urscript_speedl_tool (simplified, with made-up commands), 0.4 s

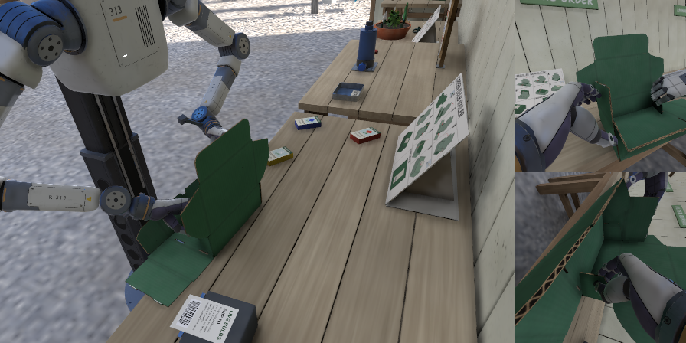R -202 636 630, 63 65 -42, 57 -2 82, 0, tips 20 48 120, 24 59 126, 5 57 125, -13 54 122, -28 55 109. L -144 582 884, 11 63 -77, -68 61 41, 86, tips 17 4 125, 21 -97 125, 4 -97 125, -12 -97 122, -28 -97 106. Base. Camera 688, -4 58 82, 100 7 0

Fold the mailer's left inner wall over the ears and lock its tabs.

right: speedl(in_tool([0.001, -0.001, 0.001, 0.00, 0.00, 0.00]), a=5)
right: rq_move(255)
right: set_thumb([0.000, 0.000, 0.000])
right: set_index([0.000, 0.000, 0.000])
right: set_middle([0.000, 0.000, 0.000])
right: set_ring([0.001, -0.004, -0.002])
right: set_little([0.000, 0.000, 0.000])
left: speedl(in_tool([0.026, 0.066, 0.025, 0.48, 0.06, -0.52]), a=5)
left: rq_move(28)
left: set_thumb([-0.004, -0.001, 0.000])
left: set_index([0.000, 0.000, 0.000])
left: set_middle([0.000, 0.000, 0.000])
left: set_ring([0.000, 0.000, 0.000])
left: set_little([0.000, 0.000, 0.000])
set_base([0.000, 0.000, 0.000])
